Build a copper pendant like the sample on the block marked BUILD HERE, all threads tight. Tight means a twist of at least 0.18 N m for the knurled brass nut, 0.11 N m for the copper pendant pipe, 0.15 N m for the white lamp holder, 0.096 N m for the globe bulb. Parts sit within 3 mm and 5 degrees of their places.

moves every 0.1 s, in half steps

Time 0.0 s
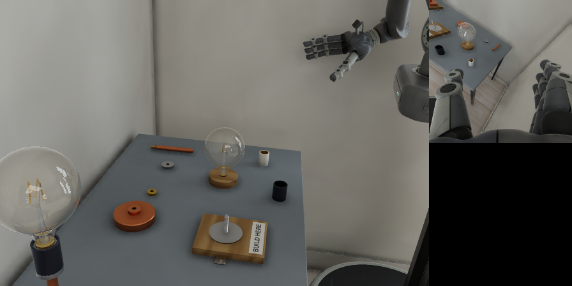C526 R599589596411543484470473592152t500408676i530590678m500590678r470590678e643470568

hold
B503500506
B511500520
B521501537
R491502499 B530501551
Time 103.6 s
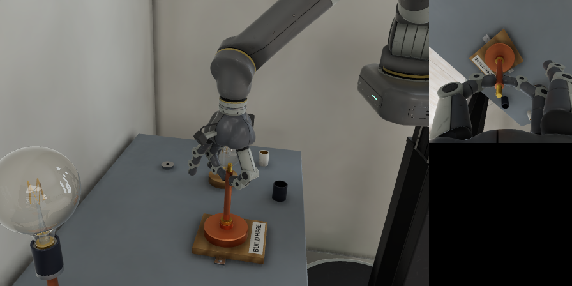C526 R512623449500600500444500583010t500480657i530595676m500513660r470594676e587489445

R504500502500606500500
R504500502500606500500
R504500502498606500500
R504500500498606500500
R504500500500606500500e526546457
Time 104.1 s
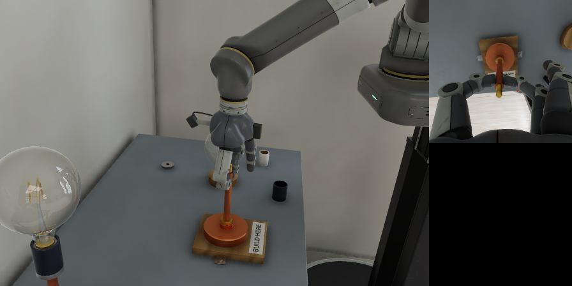C526 R512623449500600500542500591010t500480657i530595676m500513660r470594677e593499433

R504500500500606500500
R504500498500606500500
R502500498500586502500t500508496m500487493
R502500498500552502500t500500501m500499500
R502500500498524500500t500498500m500501500
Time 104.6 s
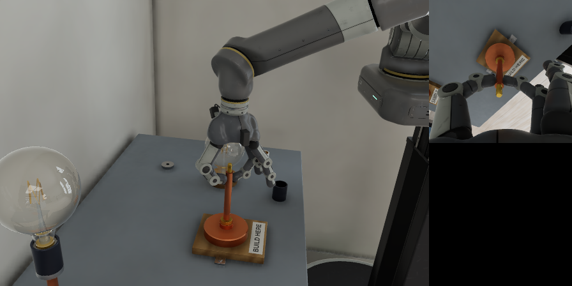C526 R513623449500600500593500537012t500479658i530595676m500514660r470594677e598510425

R502500500498508500500t500497500m500502500
Rt500497499m500503499
Rt500494500i500508496m500508499r500509496
Ri500516491m500507500r500519490
Rt500498500i500517490r500523486
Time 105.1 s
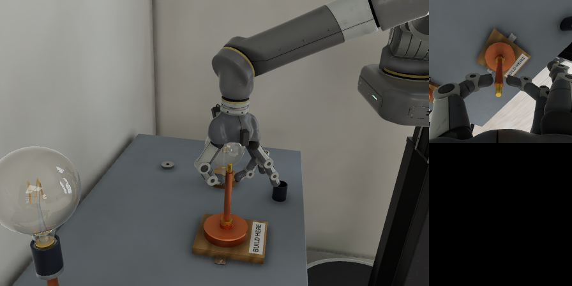C526 R513623448500600500594500535025t500473658i530606670m500522660r470608670e599510425

R500500502500474500500t500501500i500516490r500518487
R498500502500430500500t500502500i500512492r500511492
R498500502500402500500i500510493r500507494e482460528
R498498502500392500500i500507494
R498498500502390500500r500503497
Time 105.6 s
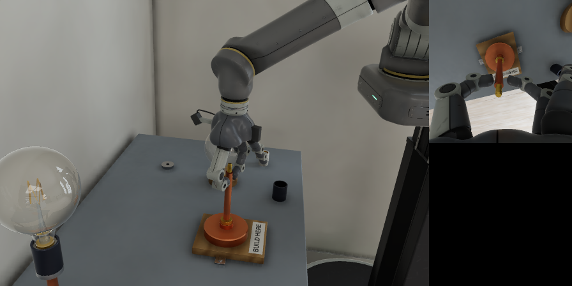C526 R513623449500600500542500591025t500475658i530623659m500523660r470623658e595502431

R498498500500392500500
R498500502500392500500
R498498502500392500500e477464538
R498498500500392500500
R500500498500392500500
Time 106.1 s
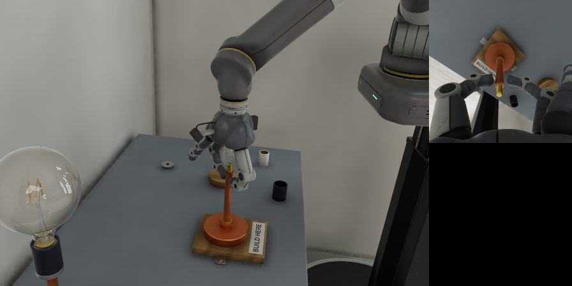C526 R512624449500600500442500582025t500475658i530624657m500523660r470625657e588491442

R498500498500394500500
R498498500500394500500
R500498500500392500500
R500500498500392500500e479482540
R500500498500394500500
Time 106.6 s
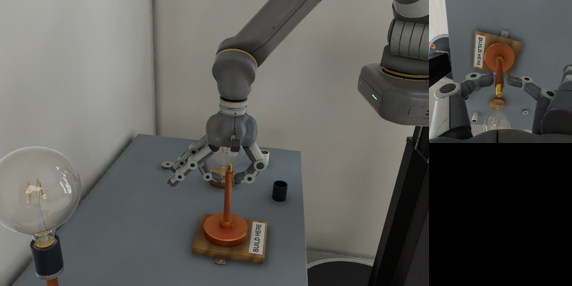C526 R512624448500600500400500491025t500475658i530624657m500523660r470625657e581484454

R502498498500394498500
R502498500502392498500
R500500500500392500500
R502500500500394500500e481490536
R502500500500394500500
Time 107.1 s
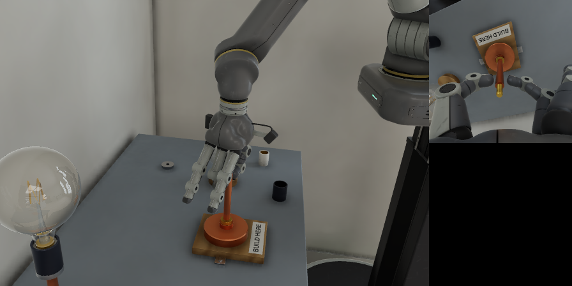C526 R512623448500600500458500409025t500475658i530624657m500523660r470625657e575480466

R502500500500392500500
R502500502500392500500
R502500502500394500500t500505500m500495500e483498536
R502500500500394500500
R502500500500414500500m500495500
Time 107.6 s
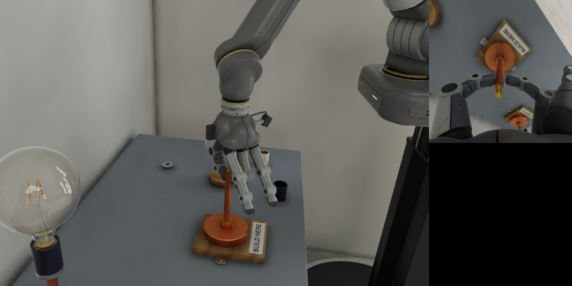C526 R513624448500600500555500417017t500478658i530624657m500519660r470625657e570479476

R500498500500448500500t500499500m500495500
R500500500500476500500t500498500m500495500
R500500498m500495500
R500500500500504498500t500502499m500496498r500500501
R500500502500512498500t500509496i500495505m500488493r500496504
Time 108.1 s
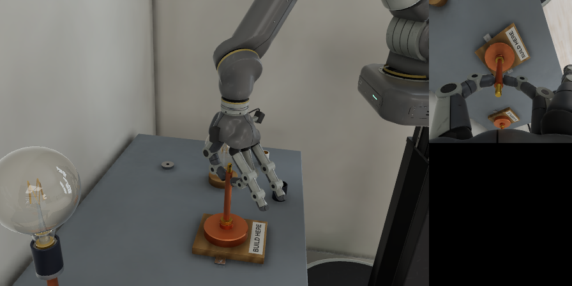C526 R513623448500600500567500426013t500477658i530624657m500514660r470625657e569479479

R498500502500536500500t500515493i500493506m500480487r500493506
R498500500500570500500t500515492i500493506m500478485r500493506
R498498500500592500500t500515492i500490508m500476485r500492506e519502462
R498498500500600500500i500494505r500492506
R498498500500600502500i500496503r500492506
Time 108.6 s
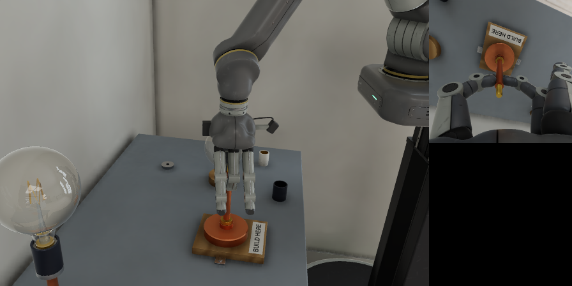C526 R512624448500600500498500400010t500480657i530611668m500513660r470613666e572479472

R498498500500600500500i500497502r500492505
R498498502500600500500r500492505
R498500502502598500500i500498501r500492505
R500500502502598500500i500498501r500492504e522510456
R500498502500600500500i500497501
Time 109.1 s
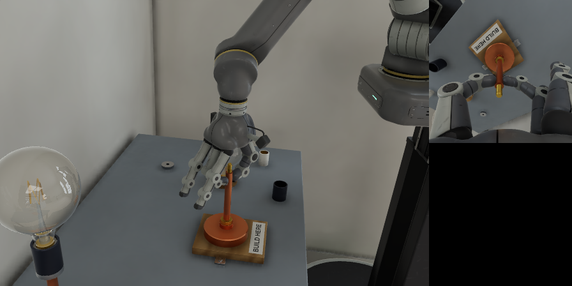C526 R512624448500600500417500444010t500480657i530607671m500513660r470600674e577481462

R500500504500600500500i500496502r500496502
R500500504500598500500i500495503r500495502
R500500504500598500500i500494503e522518456
R502500504500600500500
R502500502500598500500
